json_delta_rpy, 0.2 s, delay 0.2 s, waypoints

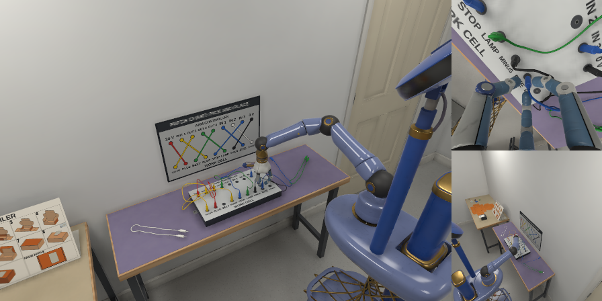R 576 183 96, 0 -1 -100, 34 -94 1, 23, tips 0 -20 146, 17 9 146, -17 10 147. Base. Camera -338 996 1157, 69 -45 -57, -58 -82 -6

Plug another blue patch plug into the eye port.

{"arm": {"position": {"x": -0.7, "y": -6.6, "z": -2.0}, "grip": 0.17, "thumb": {"thumb_x": 0.0, "thumb_y": -0.4, "thumb_z": 0.4}, "index": {"index_x": -0.2, "index_y": 0.8, "index_z": 0.3}, "middle": {"middle_x": 0.1, "middle_y": -0.1, "middle_z": 0.0}}, "base": {"forward": -0.2, "left": -0.4, "turn_left": 0.0}}
